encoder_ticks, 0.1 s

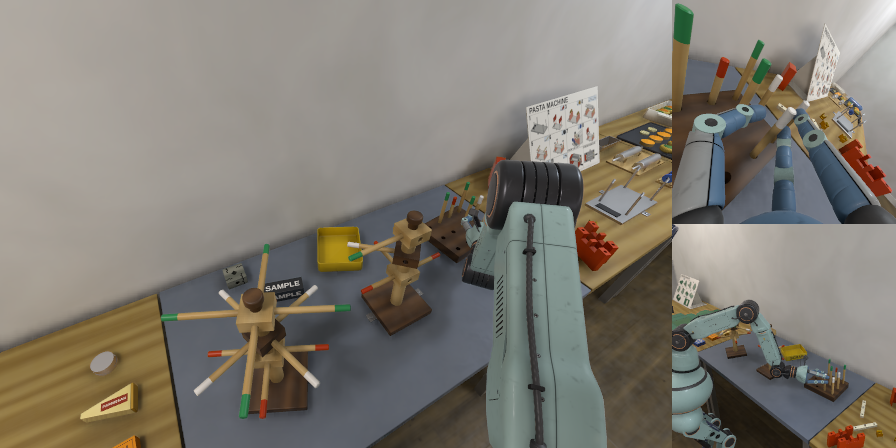R joints 46 57 100 7 -65 89, 451 -563 110, 59 -80 -12, -79 -60 7, 29, tips 0 -32 146, 14 13 156, -15 8 156. Torso joints 273. Base. Head -29 42. Camera 46 170 730, 65 -35 -67, -48 -88 0
2572,2695,3188,2132,1307,3065,29,0,-32,146,14,13,156,-15,8,156,273,0,0,2048,1723,2529

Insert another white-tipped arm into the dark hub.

2573,2695,3188,2131,1307,3065,25,0,-25,147,14,13,156,-15,8,156,273,0,0,2048,1725,2529
